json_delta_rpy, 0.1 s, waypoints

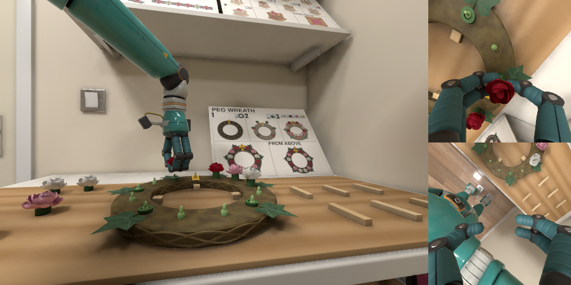R 300 -143 1169, -1 1 -100, 70 -71 -1, 49, tips 0 -33 130, 12 32 131, -12 32 131. L 594 17 909, -1 0 -100, 89 46 -1, 8, tips 0 17 130, 12 -8 131, -12 -8 131. Base. Head -9 0. Camera 184 -15 980, 99 -16 0, -16 -99 0

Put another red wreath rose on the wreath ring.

{"right": {"position": {"x": 0.9, "y": 0.5, "z": 1.0}, "grip": 0.39, "thumb": {"thumb_x": 0.0, "thumb_y": -0.2, "thumb_z": -0.3}, "index": {"index_x": 0.0, "index_y": 0.2, "index_z": 0.1}, "middle": {"middle_x": 0.0, "middle_y": 0.7, "middle_z": 0.1}}, "left": {"position": {"x": 0.0, "y": 0.0, "z": -8.0}, "rotation": {"roll": -0.1, "pitch": -0.2, "yaw": -0.4}, "grip": 0.04, "thumb": {"thumb_x": 0.0, "thumb_y": -2.0, "thumb_z": -0.8}, "index": {"index_x": 0.0, "index_y": 1.2, "index_z": -0.5}, "middle": {"middle_x": 0.0, "middle_y": 1.2, "middle_z": -0.5}}, "base": {"forward": -0.1, "left": 0.0, "turn_left": 0.0}}
